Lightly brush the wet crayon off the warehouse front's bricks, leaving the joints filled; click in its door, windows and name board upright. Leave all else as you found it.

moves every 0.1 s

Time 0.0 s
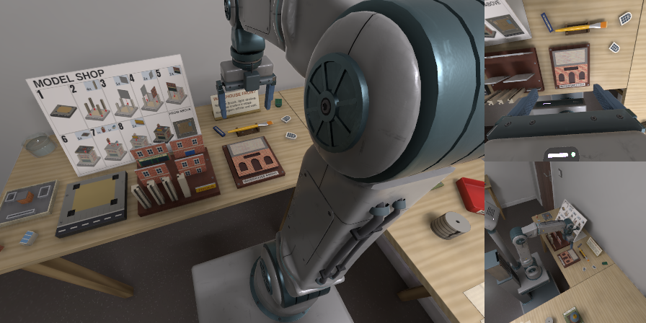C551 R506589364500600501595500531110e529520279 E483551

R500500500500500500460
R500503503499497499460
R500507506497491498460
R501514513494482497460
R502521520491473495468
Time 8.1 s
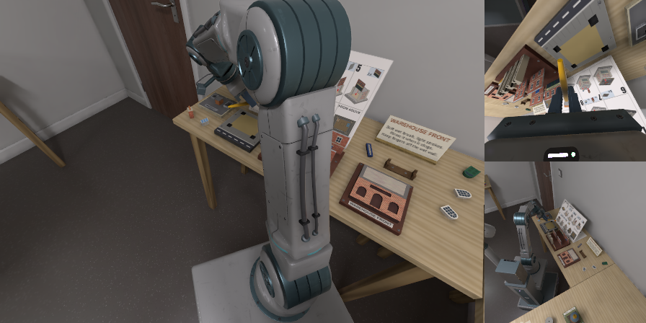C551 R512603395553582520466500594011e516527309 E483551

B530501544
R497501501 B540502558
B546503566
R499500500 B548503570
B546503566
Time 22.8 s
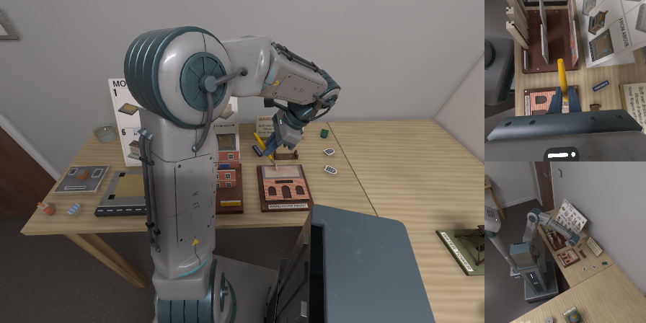C546 R524612366454589506496491600011e486528309 E424546

R555503495
R552507498e523519532
R531512500
R506514500
R481510499
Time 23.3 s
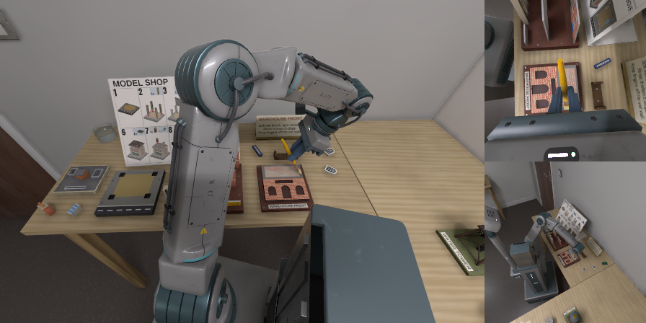C546 R539617365454589506496492600011e495535322 E424546

R467504499
R460500499
R459499499
R460499498
R460499498
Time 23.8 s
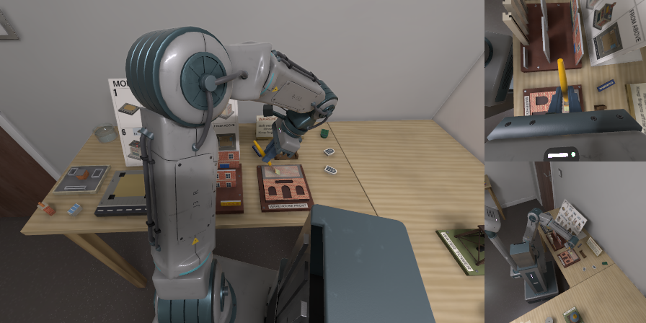C546 R519617364455589506496491600011e486528310 E424546

R460500499
R463499499
R476492499
R490486499
R498489500
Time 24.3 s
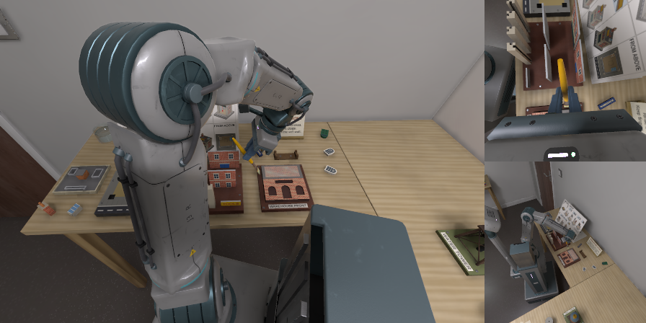C546 R506613364454589506496491600011e483524299 E424546

hold
hold
hold
R492497501500501500500
R482494501500503500500
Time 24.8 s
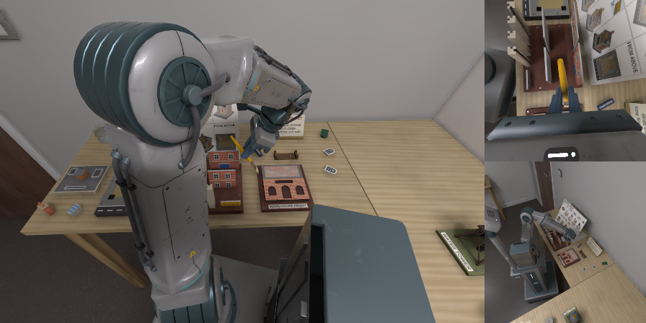C546 R503612364454589506497491600011e483524297 E424546

R467489502500505501500
R456485503500506502500
R449483504499506502500
R447482504499507502500
R446482504499508502500
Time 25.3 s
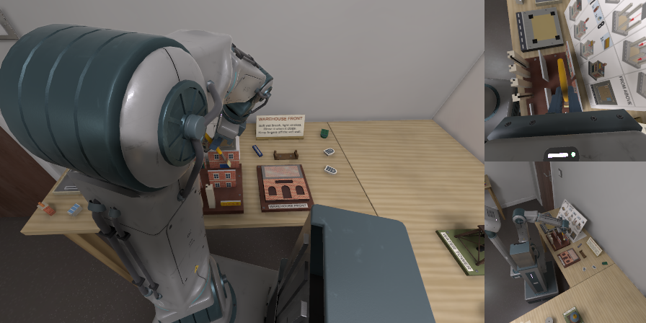C546 R479604366453588511509493599011e484522282 E424546

R446482503500508502500
R447482504500507502500
R447483504499507502500
R446483505499508502500
R446484505500508502500
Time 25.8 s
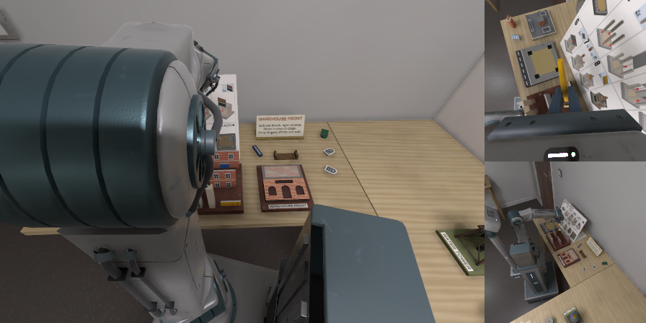C546 R450595368453586517523494597011e486521274 E424546

R446488506500507502500
R446493507500507502500
R445497509500508502500
R445499509500508502500
R444500509500507502500
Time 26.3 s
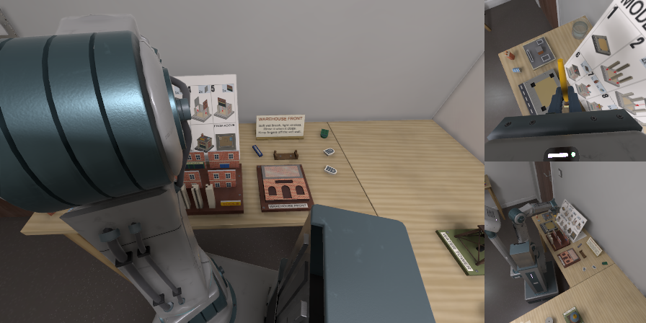C546 R424592371453585523535495593011e481521278 E424546

R445500509500507502500
R445500510500508502500
R445500511500508502500
R446501513500507502500
R450501517500507502500
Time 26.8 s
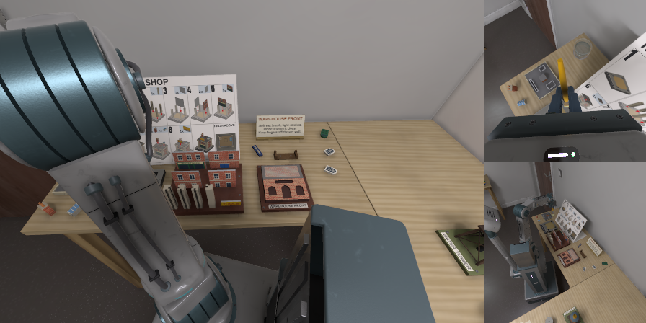C546 R392593378454584529549497587011e469523289 E424546

R457503526501508502500
R464505537501508502500
R469508544501507503500
R471508548501507503500
R472508548501508502500
